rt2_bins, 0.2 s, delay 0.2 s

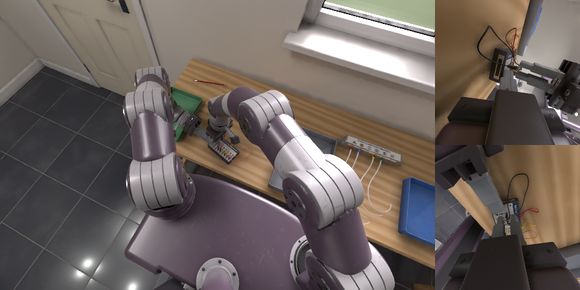R 362 190 67, 0 1 -100, 95 -31 0, 16. L 354 227 43, -15 -94 -32, -2 -32 95, 0. Camera -4 28 844, 39 18 -90, 42 -91 0

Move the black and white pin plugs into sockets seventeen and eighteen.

0 128 128 128 128 128 128 212 128 128 128 128 128 128 255
